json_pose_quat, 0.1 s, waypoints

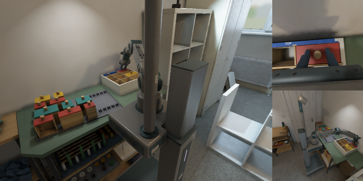R 764 -351 123, 43 -1 -90, -3 -100 0, 42. Base. Camera -382 501 617, 65 -59 -48, -68 -74 -2
{"arm": {"position": [0.764, -0.351, 0.123], "rotation": [0.004, 0.976, -0.015, 0.218], "gripper": 0.042}, "base": [0.000, 0.000, 0.000]}

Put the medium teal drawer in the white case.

{"arm": {"position": [0.764, -0.351, 0.127], "rotation": [0.005, 0.977, -0.010, 0.214]}, "base": [0.000, 0.000, -0.001]}
